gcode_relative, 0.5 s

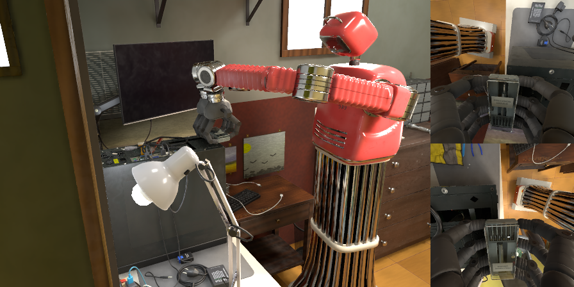R 567 -36 399, -10 5 -99, -98 -16 9, 45, tips 19 -31 132, 18 30 131, -18 30 131, -18 -32 133. L 555 33 406, -14 -11 -98, 98 16 -15, 40, tips 18 30 132, 18 -26 129, -18 -27 129, -18 29 131. Camera 841 1113 758, -22 -92 -31, -97 24 -3

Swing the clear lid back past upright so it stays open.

T1 G91 G1 X0.0 Y0.0 Z0.0 A0.0 B0.0 C0.0 S24.9
T1 M100 (thumb) 0.0 15.1 -5.7
T1 M100 (index) 0.0 -21.9 -10.4
T1 M100 (middle) 0.0 -21.9 -10.5
T1 M100 (ring) 0.0 21.3 -10.5
T2 G91 G1 X0.0 Y0.0 Z0.0 A0.0 B0.0 C0.0 S24.9
T2 M100 (thumb) -0.5 3.9 1.2
T2 M100 (index) 0.0 -6.6 5.1
T2 M100 (middle) 0.0 -6.5 5.4
T2 M100 (ring) 0.0 5.9 3.4
